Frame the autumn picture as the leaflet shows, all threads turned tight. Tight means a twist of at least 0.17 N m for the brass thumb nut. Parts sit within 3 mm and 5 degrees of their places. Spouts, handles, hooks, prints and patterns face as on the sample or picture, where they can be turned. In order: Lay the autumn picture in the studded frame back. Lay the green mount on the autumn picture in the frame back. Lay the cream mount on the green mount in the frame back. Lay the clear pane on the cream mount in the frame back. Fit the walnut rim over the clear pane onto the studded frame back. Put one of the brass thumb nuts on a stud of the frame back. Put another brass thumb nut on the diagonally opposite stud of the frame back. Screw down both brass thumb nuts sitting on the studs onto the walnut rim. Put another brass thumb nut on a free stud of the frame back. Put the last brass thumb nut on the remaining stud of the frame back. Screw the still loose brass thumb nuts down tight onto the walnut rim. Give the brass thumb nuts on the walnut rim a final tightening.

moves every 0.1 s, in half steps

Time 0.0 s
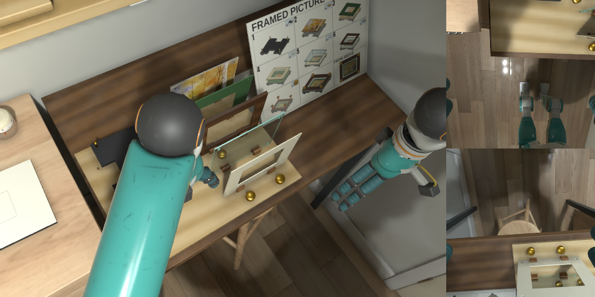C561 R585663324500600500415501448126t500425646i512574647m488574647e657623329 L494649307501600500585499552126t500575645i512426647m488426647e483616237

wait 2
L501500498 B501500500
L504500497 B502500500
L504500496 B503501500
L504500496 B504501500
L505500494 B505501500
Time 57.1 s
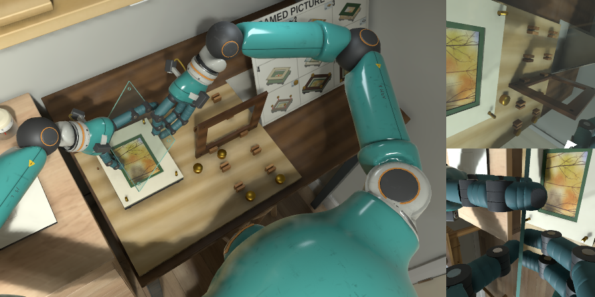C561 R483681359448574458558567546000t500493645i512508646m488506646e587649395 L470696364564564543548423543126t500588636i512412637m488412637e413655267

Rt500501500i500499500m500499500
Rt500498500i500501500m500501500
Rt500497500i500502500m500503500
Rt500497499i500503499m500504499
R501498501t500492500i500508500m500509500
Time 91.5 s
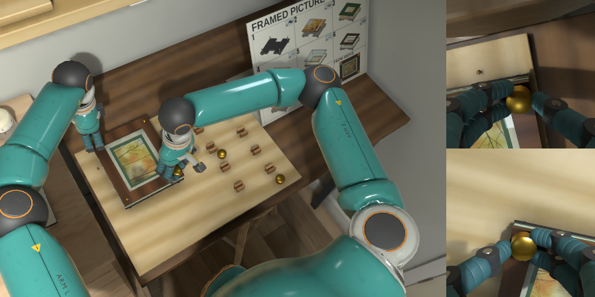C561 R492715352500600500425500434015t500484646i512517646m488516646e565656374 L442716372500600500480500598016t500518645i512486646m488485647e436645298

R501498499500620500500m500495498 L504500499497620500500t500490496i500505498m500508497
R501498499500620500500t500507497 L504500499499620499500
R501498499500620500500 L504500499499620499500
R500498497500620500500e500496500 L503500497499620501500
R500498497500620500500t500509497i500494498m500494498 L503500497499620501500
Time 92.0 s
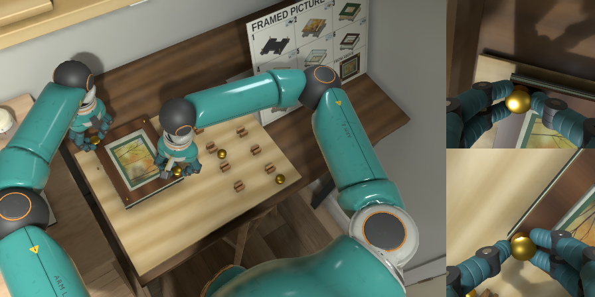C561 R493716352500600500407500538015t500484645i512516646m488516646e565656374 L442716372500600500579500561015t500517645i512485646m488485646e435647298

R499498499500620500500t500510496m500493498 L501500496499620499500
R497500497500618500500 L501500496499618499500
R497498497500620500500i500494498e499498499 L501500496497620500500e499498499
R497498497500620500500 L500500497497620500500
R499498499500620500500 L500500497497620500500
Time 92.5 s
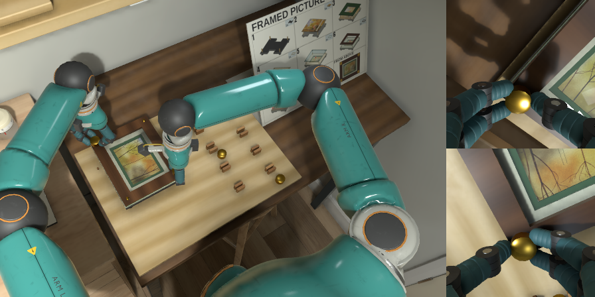C561 R492716351500600500493500600015t500484645i512516646m488516646e564656374 L443716371500600500590500456015t500517644i512485646m488484647e435648297

R499498499500620500500 L500500497499620499500
R497498500500616500500e497496500 L499500496500616500500
R497498500500590500500 L499500499500588500500
R500498500500558500500t500507497i500495498m500495498 L499498499499558501500t500494498i500504499m500506498
R500498500500528500500t500502499i500498499m500498499 L500498500500528500500t500498499i500502499m500502499
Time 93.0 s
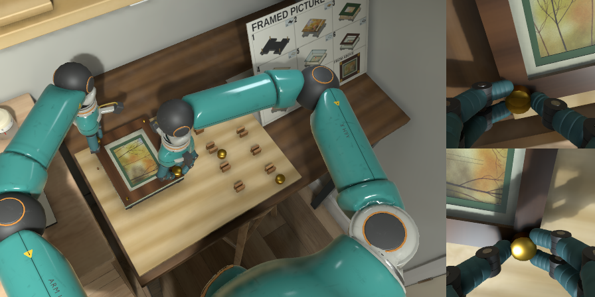C561 R492716351500600500573500568015t500484645i512516646m488516646e564656374 L442716371500600500522500402015t500517644i512485646m488484647e434649297

R500498500500504500500t500499500i500501500m500501500 L500498500500504500500t500501500i500499500m500499500
R500498500500484500500t500498500i500502500m500502500 L500498500500484500500t500502500i500498500m500498500
R501498499500464500500t500497500i500504500m500503500 L500498500500464500500t500503500i500497500m500497500
R503498500500430500500t500496500i500504500m500504500 L501498501500430500500t500504500i500496500m500496500
R503498500500398500500t500492500i500509500m500509500 L501500501500398500500t500507500i500491500m500492499
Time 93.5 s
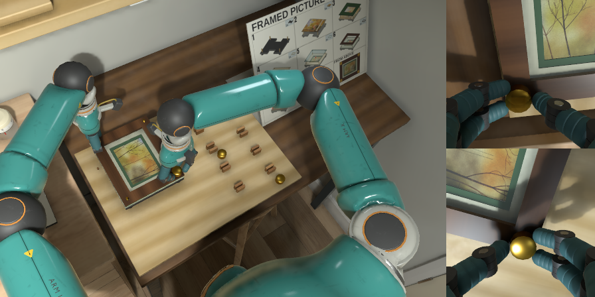C561 R492715351500600500554500584022t500480646i512520646m488519646e564656374 L442716371500600500546500411022t500521645i512482646m488481647e434649297

R501500501500384500500i500506500m500507500e503494500 L501500501501384501500m500494500
R501500501500382500500i500503500 L500498503503382500500t500504501i500495501
R501498501500382500500 L500498503503382500500
R501500501500380500500 L499502501500382500500e506490503
R500500503500382500500e504496501 L499500501500382500500
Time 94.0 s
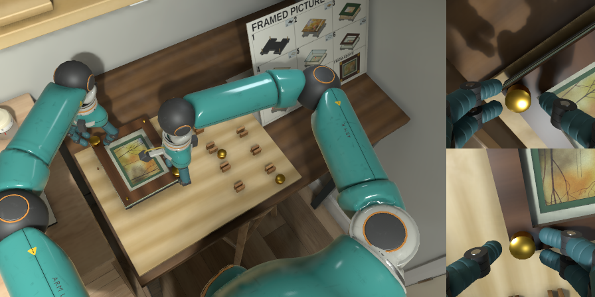C561 R492715352500600500449500586035t500473646i512525646m488526646e564656374 L443716371500600500600500500035t500526646i512475647m488475647e435647298

R500500503500382500500 L499498501503382500500
R500498503500382500500 L499496501503382500500
R500502500500380500500 L497502500500380500500
R499500501500382500500e500496500 L497500500501382501500
R499500501500380500500 L499500499501382501500
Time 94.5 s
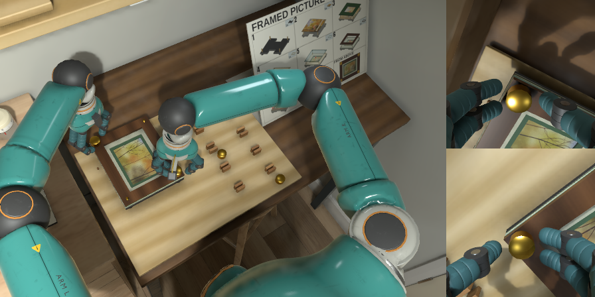C561 R492715352500600500400500493035t500473646i512525646m488526646e565656374 L442716372500600500545500589034t500526646i512475647m488475647e436645298

R497498503500380500500 L497498500503382500500
R499500501500382500500 L497500500501382499500
R497500500500382500500e497494500 L499500499500380500500
R497500500500382500500 L500500497500380500500
R499498499500382500500 L500500497501382501500
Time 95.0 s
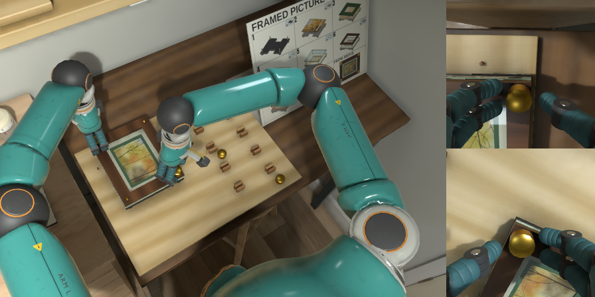C561 R492715353500600500461500408035t500473646i512525646m488526646e564655374 L442716371500600500440500580034t500526646i512475647m488475647e436644298

R499500499500380500500 L500498497501382501500
R499502499500380500500e497496500 L500500497503382500500
R499502499500380500500 L500500497501380499500e503486500
R500500497500380500500 L500502497501380499500
R500500497500382500500 L503500500501382501500
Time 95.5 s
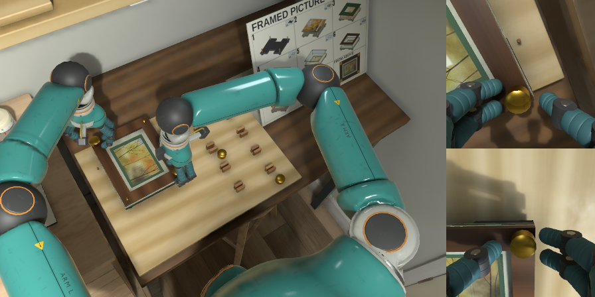C561 R491715352500600500566500425035t500473646i512525646m488526646e564655374 L442715371500600500402500482034t500526646i512475647m488475647e436640298

R500502497500382500500 L504502499500382500500
R500502497501384501500t500504500i500497500m500496500 L503500500501386499500t500495500i500505500m500504500
R501502499501402501500t500511500i500490500m500489500e500496500 L500500500503402500500i500506500m500505500
R501500499500428500500t500504499i500498500m500498500 L500500500501428501500t500494500i500506500m500505500
R500500500500464500500t500502500i500498500m500498500 L500500500500464500500t500494500i500506500m500505500
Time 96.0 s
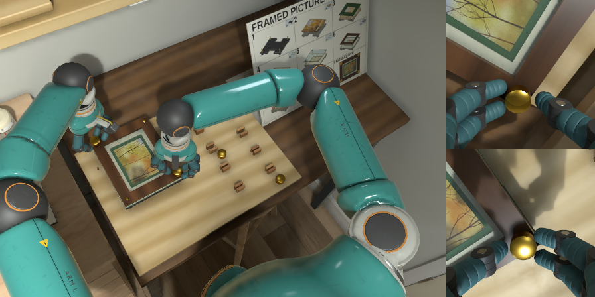C561 R492715351500600500600500508022t500480646i512520646m488519647e564655374 L442716371500600500456500410025t500522646i512480647m488479647e438638298

R500500500500492500500t500504500i500496500m500496500 Lt500494500i500505500m500505500
Rt500504500i500496500m500495500 Lt500498499i500502499m500501499
Rt500504500i500496500m500495500 L500500500500502500500t500496498i500504498m500504498
Rt500502499i500499499m500499499 Lt500492497i500507498m500506498
Rt500506497i500496498m500497498 Lt500489496i500508497m500509498
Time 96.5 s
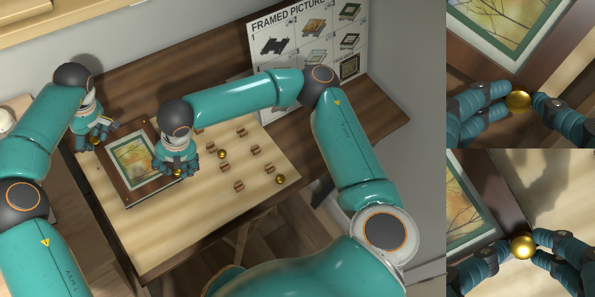C561 R492715351500600500599500512018t500482646i512518647m488517647e564655374 L442716371500600500460500409018t500518645i512484646m488482646e438638298

R500500500500504500500t500510496i500493497m500494497 L500500500500504500500m500508498
R500500500500520500500 L500500500500520500500i500508498
R499500501500542500500i500492498 L500500500500542500500
R500498503500576500500t500509497m500495499 L500500500499574499500i500507498
R500498503500604500500 L499500501497604500500t500492497i500506498m500506498
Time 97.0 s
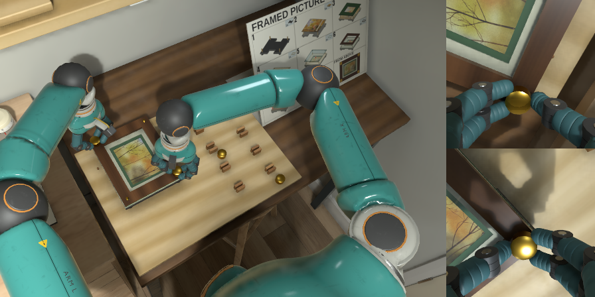C561 R491716351500600500598500480015t500484645i512517646m488516645e563656374 L442716371500600500433500426015t500517645i512486646m488483646e437639298

R500500503500616500500e500496500 L499500501499616501500t500493498i500503499m500505499
R500500503500620500500 L500500503500620500500
R501500501500620500500 L500500503499620499500t500492497i500504498m500506498
R501500501500618500500 L500500503499620499500t500491497i500505498
R501500501500618500500e503496500 L503500503500620500500t500490496i500506498m500507497
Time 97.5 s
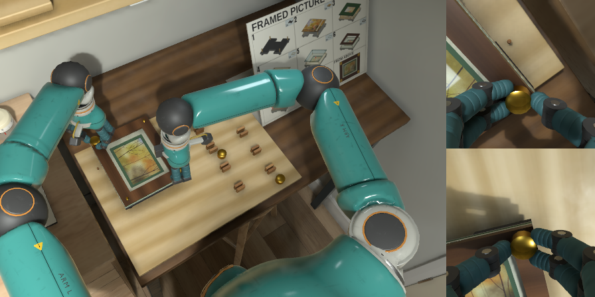C561 R492716352500600500526500404015t500484645i512517646m488515646e564656374 L442716371500600500404500527016t500517645i512485646m488483646e436643298

R503500500500620500500 L504500501499618501500
R503498500500620500500 L504500501499620501500
R503500500500620500500 L504500501499620499500
R503500500500620500500e504498501 L506500500499620499500
R501498499500620500500 L506500500497620500500
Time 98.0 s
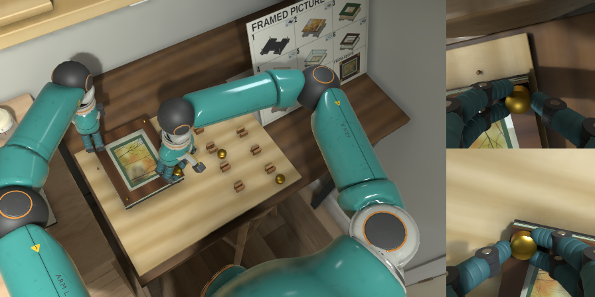C561 R492716353500600500425500434015t500484645i512517646m488515646e564656374 L442716372500600500481500598015t500517645i512486646m488484646e436645298

R501498499500618500500 L504500499497620500500e503500503
R501500499500620500500 L506500497499620499500
R500500497500620500500 L506500497499620499500
R500500497501620501500e500498500 L504500496497620500500
R500500497501620501500 L504500496497620500500
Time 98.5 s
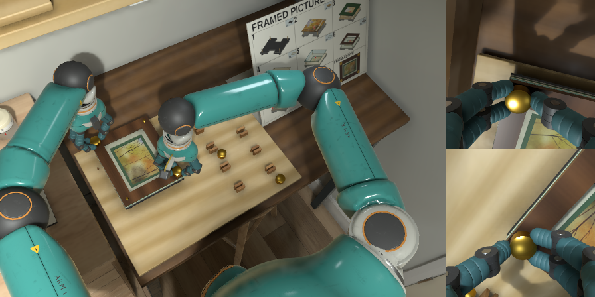C561 R493716352500600500407500538015t500483645i512517646m488515646e565656374 L442716372500600500579500561015t500517645i512485646m488484646e435646298

R499498499500620500500 L501500496497620500500
R499500499500620500500 L501500496499620499500
R497500497501620501500e500496500 L501500496499620499500
R496500499501620501500 L501500496499620501500
R497498500500620500500 L500500497499620501500
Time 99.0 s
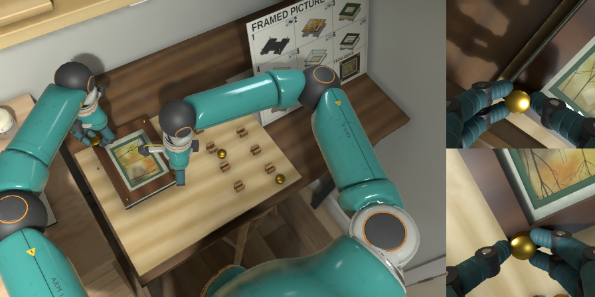C561 R493716351500600500493500600015t500483645i512517646m488515646e564656374 L443716371500600500589500455015t500516645i512485646m488483646e434648297

R497500500500618500500 L499500496497618500500
R496500501500614500500e497498500 L497500497497614500500
R499500501500590500500 L499500499499590499500
R499498501500560500500t500507497i500494498m500497499 L499500499499560499500t500493498i500506498m500505499
R499498501500528500500t500503499i500498499m500499500 L500500500500528500500t500498499i500502499m500502499
